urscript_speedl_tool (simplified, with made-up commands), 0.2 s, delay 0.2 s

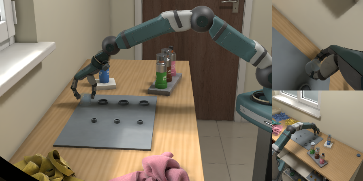R -212 566 1438, 0 100 0, -99 0 10, 41, tips 15 17 124, 24 74 125, 6 73 126. Base. Camera 1411, 0 35 94, 100 1 0

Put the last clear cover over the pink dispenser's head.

speedl(in_tool([-0.024, -0.009, -0.102, 0.00, -0.01, 0.05]), a=5)
rq_move(190)
set_thumb([0.001, 0.006, -0.001])
set_index([-0.001, -0.005, -0.001])
set_middle([0.000, -0.012, -0.002])
set_base([0.000, 0.000, 0.00])
